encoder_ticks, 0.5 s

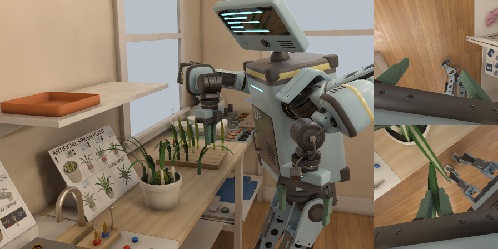R joints 110 2 -89 104 -80 89 149, 305 74 296, -1 0 -100, -72 -69 1, 15. L joints 56 133 -73 136 97 -58 45, 137 524 227, -1 2 -100, 63 -78 -2, 110. Torso joints 504. Base. Camera 517 1375 686, -9 -97 -24, -99 10 -2
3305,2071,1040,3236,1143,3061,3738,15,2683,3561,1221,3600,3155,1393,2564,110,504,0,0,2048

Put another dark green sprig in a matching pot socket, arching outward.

3287,2099,1022,3054,1120,3077,3549,9,2684,3561,1220,3600,3156,1394,2562,110,504,0,0,2048
